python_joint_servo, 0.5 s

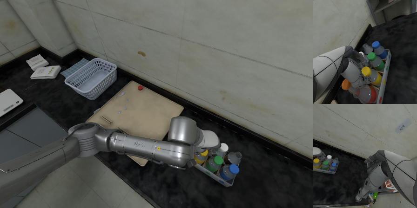R joints 81 56 -44 100 -113 96 -126, 631 -152 1206, 0 0 -100, 100 0 0, 104, tips 9 -10 133, 25 112 135, 7 113 135, -11 113 131. L joints 41 31 -41 98 35 -70 29, 708 119 886, 1 -3 -100, -91 42 -2, 33, tips 14 -24 134, 26 -72 135, 7 -75 135, -11 -47 60. Torso joints 746. Base. Camera 451 71 1470, 33 50 -80, 81 -58 -3
right.servo_j([1.419, 0.985, -0.764, 1.751, -1.973, 1.683, -2.195])
right.gripper.move(0.104)
right.move_thumb(0.009, -0.010, 0.133)
right.move_index(0.025, 0.112, 0.135)
right.move_middle(0.007, 0.113, 0.135)
right.move_ring(-0.011, 0.113, 0.131)
left.servo_j([0.713, 0.549, -0.711, 1.715, 0.602, -1.229, 0.514])
left.gripper.move(0.033)
left.move_thumb(0.014, -0.024, 0.134)
left.move_index(0.026, -0.072, 0.135)
left.move_middle(0.007, -0.075, 0.135)
left.move_ring(-0.011, -0.047, 0.060)
torso.move(0.746)
base.move(0.000, 0.000, 0.000)

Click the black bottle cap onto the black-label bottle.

left.servo_j([0.724, 0.556, -0.702, 1.732, 0.615, -1.250, 0.518])
left.gripper.move(0.049)
left.move_thumb(0.013, -0.018, 0.134)
left.move_index(0.026, -0.083, 0.135)
left.move_middle(0.007, -0.083, 0.135)
left.move_ring(-0.011, -0.044, 0.070)
